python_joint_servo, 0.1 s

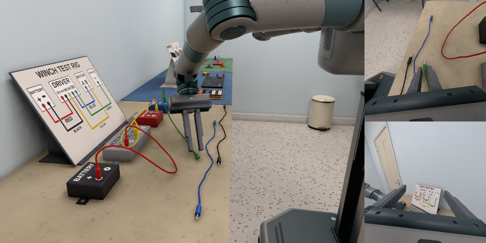R joints 69 58 -51 140 38 -46 -111, 591 -117 1267, 74 66 -7, 63 -73 -25, 128. L joints 90 33 -120 98 85 -95 0, 537 332 831, -23 52 -82, 92 40 0, 21. Torso joints 715. Camera 410 1128 1187, 20 -93 -32, -98 -21 0
right.servo_j([1.197, 1.010, -0.888, 2.448, 0.671, -0.797, -1.944])
right.gripper.move(0.128)
left.servo_j([1.573, 0.577, -2.096, 1.710, 1.489, -1.660, -0.008])
left.gripper.move(0.021)
torso.move(0.715)

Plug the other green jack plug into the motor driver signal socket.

left.servo_j([1.555, 0.594, -2.104, 1.716, 1.462, -1.640, -0.010])
